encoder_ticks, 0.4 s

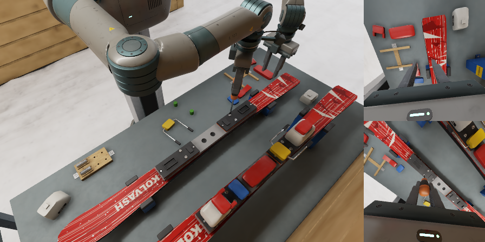R joints 87 4 -90 95 86 -90 -123, 529 102 268, 0 0 -100, 56 -83 0, 29. L joints 82 68 -106 115 77 -71 -40, 489 403 143, 0 0 -100, 100 0 0, 50. Torso joints 891. Base. Camera 833 -361 801, -48 33 -81, 62 78 -4
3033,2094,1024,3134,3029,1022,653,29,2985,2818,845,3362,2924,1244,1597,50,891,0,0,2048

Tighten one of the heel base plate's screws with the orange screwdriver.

3018,2095,1022,3134,3015,1027,840,0,2984,2818,845,3360,2925,1244,1596,50,892,0,0,2048
